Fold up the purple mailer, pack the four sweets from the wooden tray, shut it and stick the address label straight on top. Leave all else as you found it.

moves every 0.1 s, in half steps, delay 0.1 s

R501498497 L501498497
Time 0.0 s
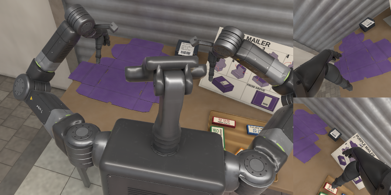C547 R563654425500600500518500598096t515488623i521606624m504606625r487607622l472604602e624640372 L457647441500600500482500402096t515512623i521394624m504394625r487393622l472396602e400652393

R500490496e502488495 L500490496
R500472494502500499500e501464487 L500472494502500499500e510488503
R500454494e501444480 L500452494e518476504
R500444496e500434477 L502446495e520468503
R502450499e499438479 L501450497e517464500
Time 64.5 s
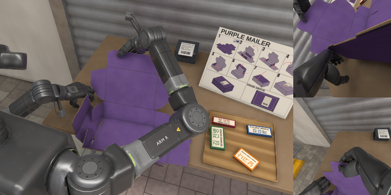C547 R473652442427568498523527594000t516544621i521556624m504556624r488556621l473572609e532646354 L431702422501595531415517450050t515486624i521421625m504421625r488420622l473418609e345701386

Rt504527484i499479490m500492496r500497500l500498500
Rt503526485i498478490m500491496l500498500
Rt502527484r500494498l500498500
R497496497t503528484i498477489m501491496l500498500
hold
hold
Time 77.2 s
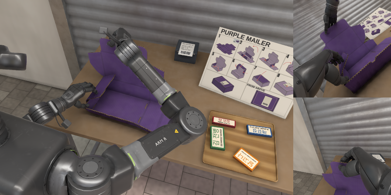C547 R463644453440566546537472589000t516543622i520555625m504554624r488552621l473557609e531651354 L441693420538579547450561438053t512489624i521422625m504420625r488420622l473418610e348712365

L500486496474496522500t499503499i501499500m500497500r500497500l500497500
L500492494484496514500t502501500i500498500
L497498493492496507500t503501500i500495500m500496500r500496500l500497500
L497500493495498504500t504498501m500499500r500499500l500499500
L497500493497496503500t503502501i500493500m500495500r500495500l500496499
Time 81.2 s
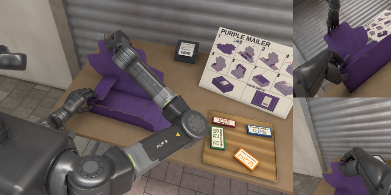C547 R462644449441564549537467587000t516543622i520554624m504554624r488553622l473555609e532652351 L442698419545563564458578453040t515480624i520424626m504426625r488431622l473428609e335710361

L501512504506512523500e482476549
L501512502506508528500e490476553
L499510503504506533500i501501500e497476556
L499510503502504535500
L499510503504504535500
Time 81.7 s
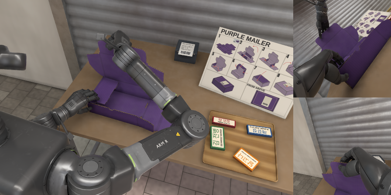C547 R462644449441564549537467587000t516543622i520554624m504554624r488553622l473555609e532652351 L441701420535569563438568460040t516480624i521424626m504426625r488431622l473428609e334704373

L499508503504502528500
L499506503503500518500
hold
hold
hold
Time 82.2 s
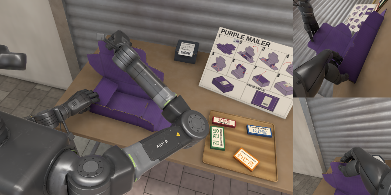C547 R462645449441564549537467587000t516543622i520554624m504554624r488553622l473555609e532652351 L441702420524572565428558462040t515480624i521424626m504425625r488431622l473428609e336703377

L496500501494504507500
L494498502485508512500t500502500i500499499m500498500r500497500l499498500
L493498503483510517500t500509501i500493500m500492501r500488500l499491501
L493496503483510517500t500515500i500488500m500487500r500483500l500483500
L494496502483510517500t500514500i500488500m500488500r500483500l500483498
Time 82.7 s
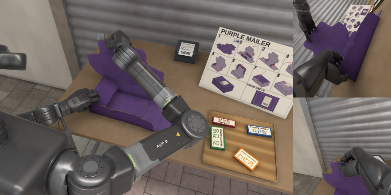C547 R462644449441564549537467587000t516543622i520554624m504554624r488553622l473555609e532652351 L440702420521579557421548462052t515486625i521419626m504419626r488423622l472421610e335699384

L494494502483510517500i500492499m500491499
L493494505482518515500i500495500m500497500
L491494510480528514500i500498500
L490494512479534512500
L490494512479536512500i500501500
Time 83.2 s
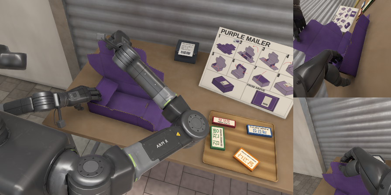C547 R462644449441564549537467587000t516543622i520554624m504554624r488553622l473555609e532652351 L438702421518589542410532470075t515497625i521407625m504409625r488409622l473411609e332688395

L492496514481534513500i500502500
L494496513481534513500i500503500m500502500
L499496513481536511500
L503496514482536509500t500498500i500501500m500501500r500502500l500501500
L506496515482536509500t500496500m501500500r500504500l500504500
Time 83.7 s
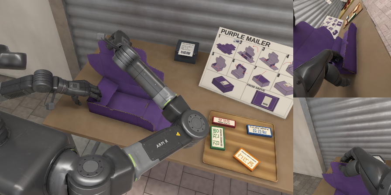C547 R462644449441564549537467587000t516543622i520554624m504554624r488553622l473555609e532652351 L437701424518596522402519494074t515497625i521408625m503409625r488409622l473411609e330675404

L507496514482536509500l499503500
L509496514485536510500t500496500r500504500l499499499
L511496511485534510500t500496500r500504500l499497498
L512496508485534512500t500496500r500504500l499496498
L512496508487534511500t500496500r500505500l499492498
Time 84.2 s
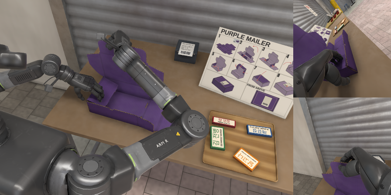C547 R462644449441564549537467587000t516543622i520554624m504554624r488553622l473555609e532652351 L439700427514599503403513522068t515491625i521409625m504408625r488416622l474418611e338670411

L510498503493522511500t500496500r500505500
L508502499500508511500t500496499r500505500
L507502495502500510500t500496499r500505500
L507502495503500507500t499496500r500505500
L505502496502500506500t499496500r500505500
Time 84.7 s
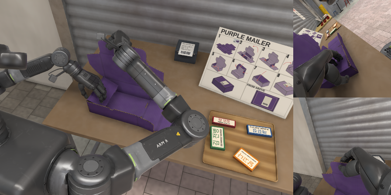C547 R462644449441564549537467587000t516543622i520554624m504554624r488553622l473555609e532652351 L441700427506600498406506533062t516485624i521409625m504408625r487423622l473410609e345668414

L505504496502500506500r500505500
L503510497503500514500t500497500r500505500
L501516497506498521500r500505500
L499520498510498526500t500498500r500505500
L499520498510498526500t500498500r500499500
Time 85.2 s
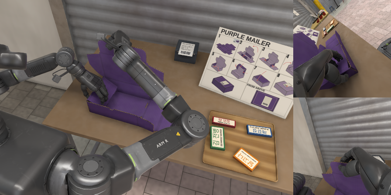C547 R462644449441564549537467587000t516543622i520554624m504554624r488553622l473555609e532652351 L441702427495600502406495534057t515481624i521409625m504408625r487430621l472410609e350666416

L497520499510500526500e533480513
L498518501510500526500t500498500
L498518501510500526500
L497516499509498524500t500498500
L497510499506498517500
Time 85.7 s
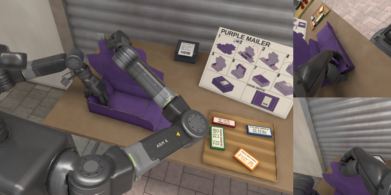C547 R462644449441564549537467587000t516543622i520554624m504554624r488553622l473555609e532652351 L441707427474596510410472533055t515478624i521409625m504408625r487427621l472410609e358662419

R499500498502500499500 L497506499503500509500
Rt501526486i499474485m500494497l500499500 Lt500499500
L497500499501500504500t500499500
Lt500496499i500506500m500502500r500487500
L497500499501500504500r500488500
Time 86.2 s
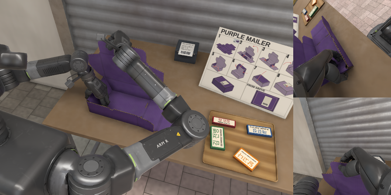C547 R462645449441564549536466587000t516543622i521554625m503554624r488552622l473554609e532652351 L440708428467594512412465531053t515477624i521409625m504408625r487427621l472410609e360662419

Lt500496499m500503500
L497498499501500504500i500503501m500503500r501500500
Lt500498500r500501500
hold
L496496500496500489500i500503500r500501500
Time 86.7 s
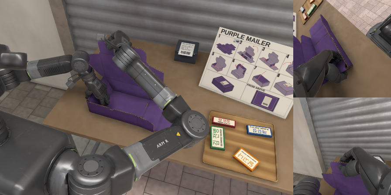C547 R462645449441564549536466587000t516543622i521554625m503554624r488552622l473554609e532652351 L440708428465593513412463531045t515473623i521413626m504412625r488417621l473410609e361661419

L494494500491500476500
L492492501487500466500t500498500
L493492503487500466500i500503500m500501500r500501500
L491492503487500466500t500498500
L491494503487500466500
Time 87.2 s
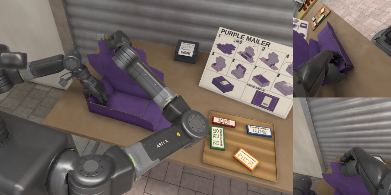C547 R462645449441564550537466587000t516543622i521554625m503554624r488552622l473554609e532652351 L439707428487599505407486533043t515472623i521414626m504413625r488418621l473410609e350667416

L490494502487500464500i500503500m500501500r500501500
L490494502487500464500t500498500
L490494502487500466500i500503500m500501500
L491496503488500468500i500504500m500501500
L494498502494500479500m500502500
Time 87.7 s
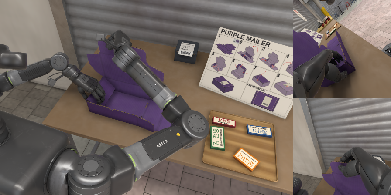C547 R462645449441564550537466587000t516543622i521554625m503554624r488552622l473554609e532652351 L438705428516599494407517533040t515470624i521415626m504414625r488418622l473410609e339673410

Lt500498500
hold
Lt500498499i500504500m500501500r500501500
hold
Lt500498499
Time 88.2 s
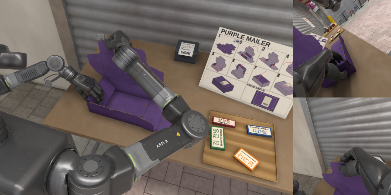C547 R462645449441564550537466587000t516543622i521554625m503554624r488552622l473554609e532652351 L438705428523597492409524533038t516469623i521417626m504416625r488419622l473410609e338675408

Lm500501500
Lr500501500
Lt500499500i500502500
Lt500501500i500499500m500499500r500499500
Ll500499500
Lt500502500i500498500m500498500r500498500l500498499
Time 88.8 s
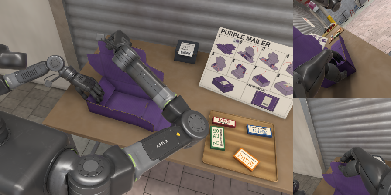C547 R462645449441564550537466587000t516543622i521554625m503554624r488552622l473554609e532652351 L438705428523597492409524533039t515470623i521416626m504416625r488418622l473410609e338675409

Lt500502500i500498500m500498500r500498500
Lm500498500r500498500l500499500
Ll499499500
Ll499500500
L501500497t500501501i500499500m500505500r500505500l500505500
